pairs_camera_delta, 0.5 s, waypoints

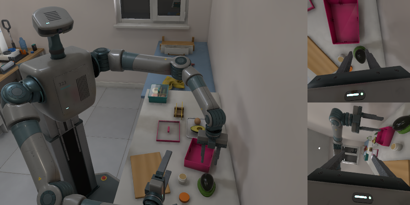R 61 256 981, 34 -53 78, 2 83 56, 110. L 266 280 1128, 3 83 55, 96 13 -24, 50. Base. Camera 989, -2 -83 -56

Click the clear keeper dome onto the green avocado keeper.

R: position x=+1 y=+0 z=+1 rotation rx=+0.0 ry=+0.0 rz=+0.0 | L: position x=+40 y=-122 z=+165 rotation rx=+0.5 ry=+13.8 rz=+9.9 | base forward=+0 left=+0 turn_left=+0.0
